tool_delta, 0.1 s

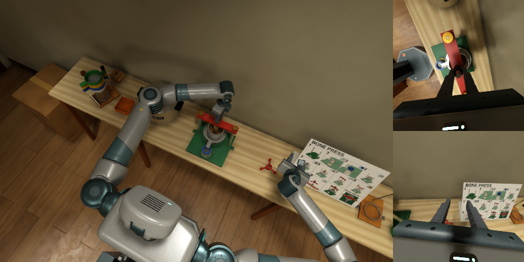R 536 1064 403, 49 57 66, 80 0 -60, 50. L 175 1135 661, 0 100 0, 57 0 82, 27. Base. Camera 1411, 4 89 45, 100 -5 0

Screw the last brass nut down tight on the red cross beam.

R500500500 L500500500500500547490 B500500500
